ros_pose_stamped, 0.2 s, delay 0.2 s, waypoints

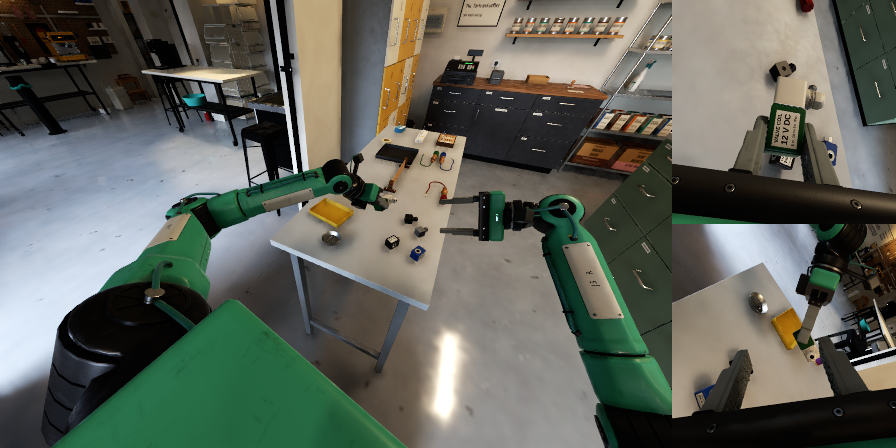R 646 84 1062, -19 92 -34, 35 38 85, 64. L 684 279 993, 65 -38 -66, -15 -92 37, 30. Camera 124 51 1430, 60 44 -66, 59 -81 0
right_pose: {position: {x: 0.6462, y: 0.0841, z: 1.0625}, orientation: {x: -0.096, y: -0.811, z: -0.547, w: 0.181}}
right_gripper: {position: 0.0639}
left_pose: {position: {x: 0.6843, y: 0.2785, z: 0.9931}, orientation: {x: 0.911, y: -0.003, z: 0.358, w: 0.205}}
left_gripper: {position: 0.0299}

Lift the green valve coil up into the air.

right_pose: {position: {x: 0.6444, y: 0.1101, z: 1.0507}, orientation: {x: -0.007, y: -0.846, z: -0.509, w: 0.159}}
left_pose: {position: {x: 0.6239, y: 0.2351, z: 1.0068}, orientation: {x: 0.878, y: -0.101, z: 0.345, w: 0.315}}
left_gripper: {position: 0.0197}
